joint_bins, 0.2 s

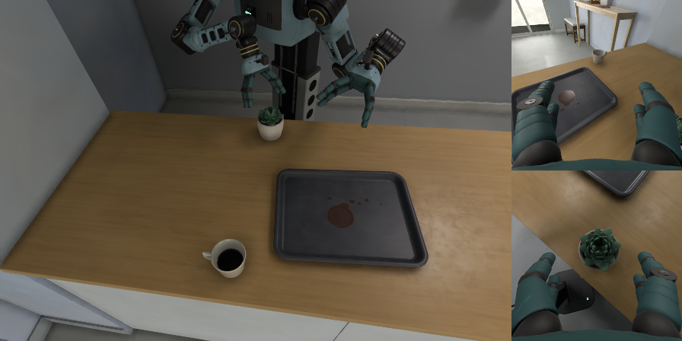R joints 58 -1 -75 109 50 -85 111, 308 190 135, 12 49 -86, 97 -23 1, 112, tips 19 -65 131, 19 65 131, -19 65 131, -19 -65 131. L joints -28 5 78 144 -99 78 -117, 306 473 224, 92 3 -40, 6 -100 5, 112, tips 19 66 131, 19 -66 131, -19 -66 131, -19 66 131. Torso joints 784. Camera 889 745 716, -44 -47 -77, -69 73 -5

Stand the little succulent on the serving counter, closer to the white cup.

119 120 115 110 110 140 136 255 128 128 128 128 128 128 128 128 128 128 128 128 128 128 128 128 128 128 128 255 128 128 128 128 128 128 128 128 128 128 128 128 128
